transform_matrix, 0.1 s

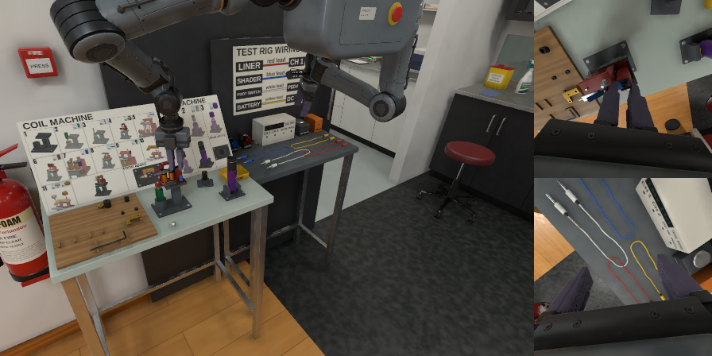R 391 -218 1098, 19 8 -98, 91 -40 14, 94. L 266 386 1038, 0 0 -100, -53 -85 0, 16. Base. Camera -601 650 1523, 70 -50 -51, -56 -83 5
right matrix: 0.381 0.906 0.187 0.391 0.913 -0.400 0.077 -0.218 0.144 0.141 -0.979 1.098; gripper: 0.094
left matrix: 0.847 -0.532 0.004 0.266 -0.532 -0.847 -0.004 0.386 0.006 0.001 -1.000 1.038; gripper: 0.016
base: 0.000 0.000 0.000

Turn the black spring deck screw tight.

left matrix: 0.850 -0.526 0.004 0.266 -0.526 -0.850 -0.003 0.386 0.005 0.000 -1.000 1.037; gripper: 0.021
